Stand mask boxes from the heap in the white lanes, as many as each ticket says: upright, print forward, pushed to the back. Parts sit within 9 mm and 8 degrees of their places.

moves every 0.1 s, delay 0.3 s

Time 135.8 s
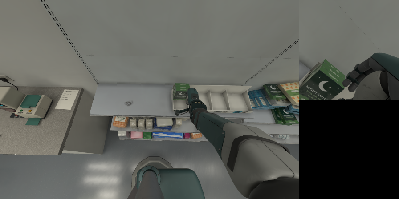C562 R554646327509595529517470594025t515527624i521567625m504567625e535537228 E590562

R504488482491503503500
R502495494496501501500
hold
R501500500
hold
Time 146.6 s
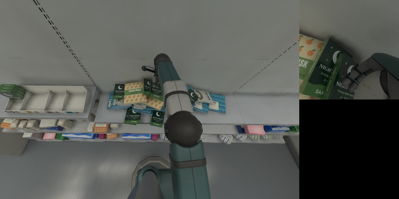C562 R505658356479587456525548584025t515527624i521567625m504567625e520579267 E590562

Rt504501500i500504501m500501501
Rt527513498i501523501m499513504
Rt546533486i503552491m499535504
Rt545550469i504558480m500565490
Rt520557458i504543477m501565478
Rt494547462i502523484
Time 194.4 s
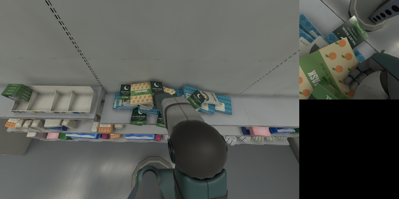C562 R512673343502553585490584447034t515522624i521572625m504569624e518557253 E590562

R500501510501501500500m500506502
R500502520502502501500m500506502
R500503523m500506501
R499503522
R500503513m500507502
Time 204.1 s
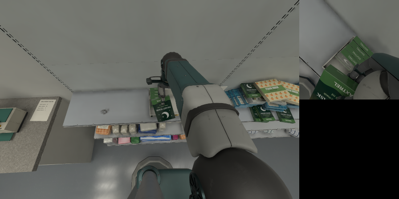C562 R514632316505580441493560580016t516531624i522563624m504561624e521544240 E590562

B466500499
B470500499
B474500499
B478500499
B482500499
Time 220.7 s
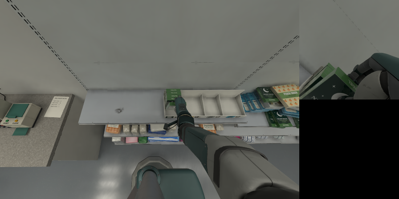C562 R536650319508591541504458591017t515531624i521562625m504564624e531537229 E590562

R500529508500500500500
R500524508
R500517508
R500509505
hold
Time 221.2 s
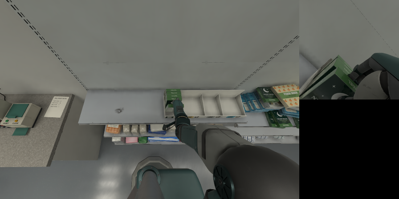C562 R536663322508590542503458591017t515531624i521562625m504564624e532545240 E590562

hold
Rt503518494i499488496m500496499
Rt501506499i500496499m500499500
Rt500499500i500501500m500501500
Rt500498500i500502500m500502500
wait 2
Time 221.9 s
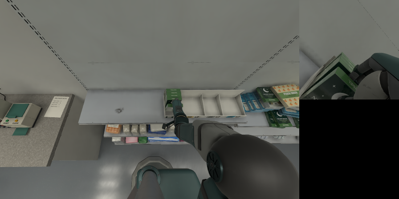C562 R536666325508590542503458590019t515530624i521562625m504564624e532548245 E590562

R500499500
R499492499501501501500
R499484499504502503500
R500482498508501502500
R500484499510500500500
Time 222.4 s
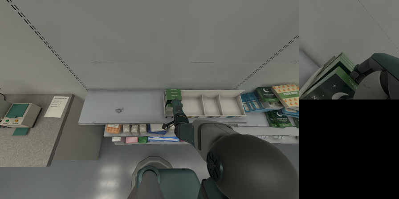C562 R536666324508590542503458590022t515528624i521564625m504566624e532548244 E590562

R500492501507500499500
R500498503i500501500m500499500
R500500505t500499500i500502500m500500501
R500499504
R500494493498500500500
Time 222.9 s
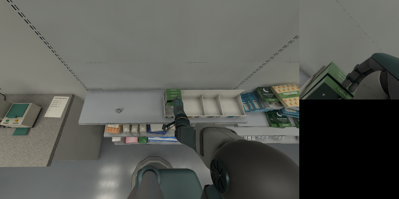C562 R536659325507585552505447585022t515528624i521564625m504566624e532546243 E590562

R501486479495501501500m500501500
R506475469486502502500t500500501
R511467464476504504500
R515462461469506505500
R517461461466506506500
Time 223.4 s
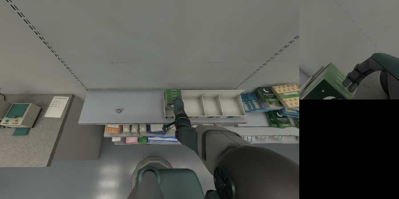C562 R537655320507588547506452588024t515527624i521566625m504567625e531539232 E590562

R516464466468506506500
R514471472474506505500
R509483483484504503500
R504493494
hold
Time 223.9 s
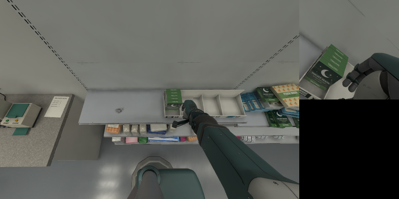C562 R543638301500600499517501599025t515527625i521566625m504567625e530529206 E590562

hold
R501500500
B503500500
R500500500500500500500 B508500500
B513500500
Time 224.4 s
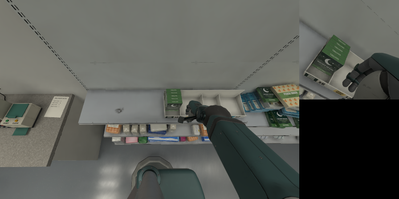C562 R545634296497599486520515597025t515527625i521566625m504567625e530528203 E590562

B518500499
B524500499
B530500499
B534500498
B539500498
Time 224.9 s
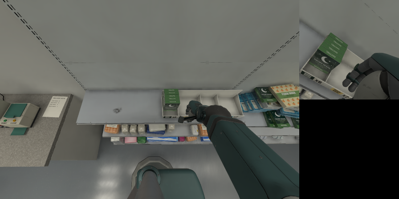C562 R545634296497599486520515597025t515527625i521566625m504567625e532528203 E590562

B544500498
B548500499
B552500499
B556500499
B559500498
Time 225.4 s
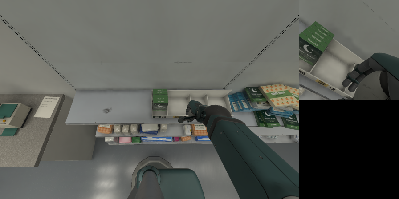C562 R545634296497599486520515597025t515527625i521566625m504567625e533528203 E590562

B562500498
B565500499
B567500499
B570500498
B571500498
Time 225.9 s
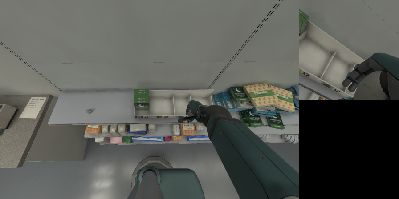C562 R545634296497599486520515597025t515527625i521566625m504567625e530528203 E590562

B573500498
B574500498
B574500498
B574500499
B573500499
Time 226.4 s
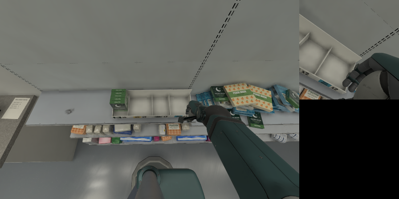C562 R545634296497599486520515597025t515527625i521566625m504567625e530528203 E590562

B573500498
B572500498
B571500498
B569500499
B567500499
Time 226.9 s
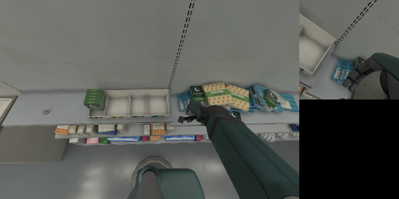C562 R545634296497599486520515597025t515527625i521566625m504567625e530528203 E590562

B563500498
B560500498
B557500499
B553500499
B550500499
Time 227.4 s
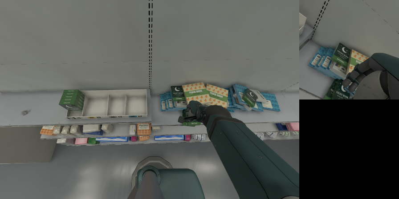C562 R545634296497599486520515597025t515527625i521566625m504567625e529528203 E590562

B545500499
B541500499
B536500499
B531500499
B526500499
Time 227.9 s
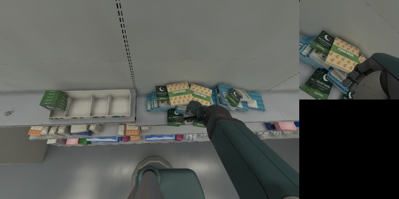C562 R545634296497599486520515597025t515527625i521566625m504567625e529528203 E590562

B521500500
B515500500
B510500500
hold
hold
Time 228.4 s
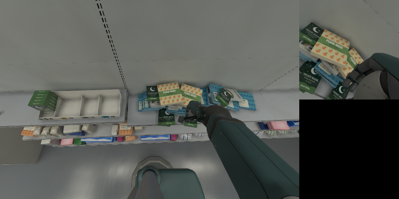C562 R545634296497599486520515597025t515527625i521566625m504567625e530528203 E590562

hold
hold
hold
R500505503501509505500t500497500i500504500m500503500
R499510507502518509500t500493500i500507500m500507500
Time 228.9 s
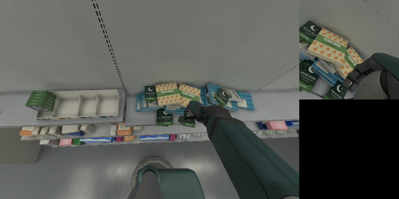C562 R545634296497599486520515597025t515527625i521566625m504567625e530528203 E590562

R498514511502525513500
R498516512503529515500
R498518512503531516500
R498518511503532517500
R498519512503533517500
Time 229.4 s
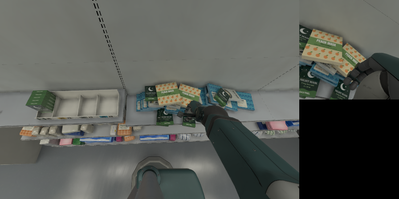C562 R544638300479597492544517588037t515521625i521573625m504573625e531529209 E590562

R497519512503533517500
R497520512503533518500
R497520512503533517500
R496520512503532517500
R495520512503532517500
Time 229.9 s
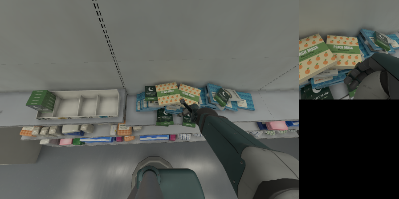C562 R541647307453587515577532555038t515520625i521573625m504574625e533532218 E590562

R495520512503533518500
R494520512503533518500
R493520512502532518500
R493520513502532518500
R493520514502532518500
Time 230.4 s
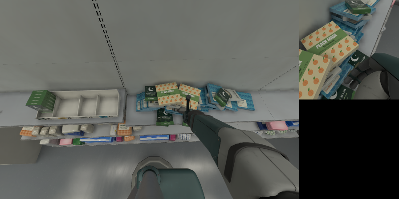C562 R538659316448566555579561502038t515520625i521573625m504574625e533539232 E590562

R493520514501532518500
R492519513501531517500
R492519513500528516500
R493520514500522512500
R495519514500515508500
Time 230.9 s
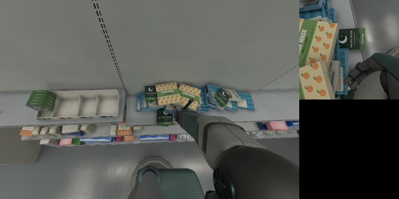C562 R535669324471550582544583465038t515520625i521573625m504574625e530547243 E590562

R497512509500507504500
R499504503500502501500
hold
hold
R499500510
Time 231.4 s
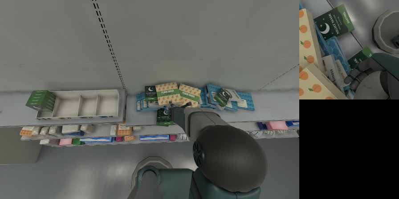C562 R533678331488546588518588456038t515520625i521573625m504574625e529553250 E590562

R498500520501499500500
R497501522
R498501519
R499500511
hold
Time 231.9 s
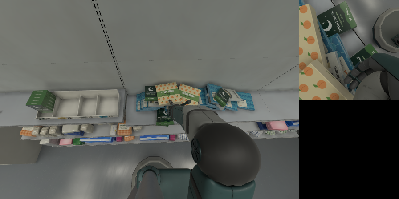C562 R532678336488545588518588457038t515520625i521573625m504574625e528556253 E590562

R500500499
hold
hold
hold
Rt501507500i500496500m500495500
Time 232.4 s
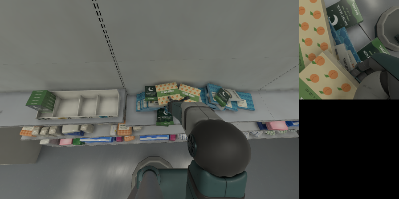C562 R532678340487545588518589457038t515520625i521573625m504574625e528557254 E590562

hold
Rt500507500i500496500m500495500
Rt500506500i500501500m500501500
Rt500505500m500501500
Rt500505500
Rt500501499i500499500m500498499
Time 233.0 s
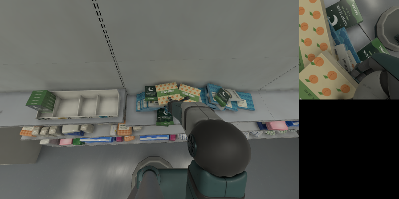C562 R532678340487545588518589457027t515528625i521570625m504569625e528557254 E590562

Rt501510497i500493499m500495499
Rt502519493i499487497m500492497
Rt502525491i499484496m500490497
R499491498
R499476495499499500500i500485496
R499461491m501491497
R499450488
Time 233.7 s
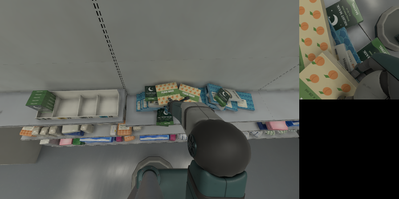C562 R532678340487545588518589457022t515533624i521569625m504570625e528557254 E590562

R500443485500496498500
R501442485498489494500
R503448487496481490500
R503459490495473487500
R502470493494468486500
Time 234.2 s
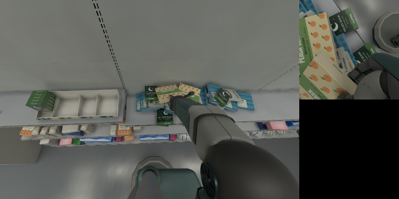C562 R531654334484547587523587457019t516534624i521569625m504568624e528541235 E590562

R501476494494467486500
R502480495494466487500
R502485496494466488500
R501489497494465489500
R501493497493465490500
